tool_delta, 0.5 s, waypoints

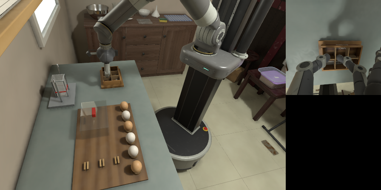R -176 589 838, -5 99 10, -21 -11 97, 19, tips 0 -22 176, 30 124 157, 0 20 178, -30 124 158. Base. Camera 676, 5 67 74, 100 -7 0

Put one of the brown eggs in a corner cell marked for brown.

R496310441494539545521t500489500i500500500m500510500r500500500 B500500500
